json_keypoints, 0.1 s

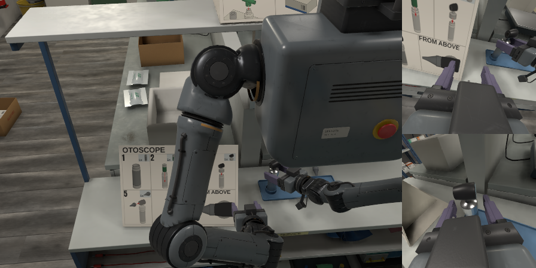R 352 -15 112, 81 50 -31, 52 -85 0, 64. L 171 133 142, 90 -1 -44, -1 -100 0, 63. Base. Camera -581 321 1077, 78 -5 -63, -8 -100 -2
{"right": {"points": [254.3, -75.1, 148.7, 329.6, 20.5, 112.0, 373.5, -51.3, 111.6]}, "left": {"points": [63.3, 133.5, 195.2, 170.8, 91.2, 142.3, 171.2, 174.4, 142.2]}, "base": [0.0, 0.0, 0.000]}

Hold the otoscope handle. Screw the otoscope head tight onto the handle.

{"right": {"points": [255.2, -75.1, 148.8, 329.8, 21.6, 112.1, 375.2, -52.5, 111.7]}, "left": {"points": [63.5, 133.6, 195.4, 171.0, 91.2, 142.6, 171.5, 174.5, 142.5]}}
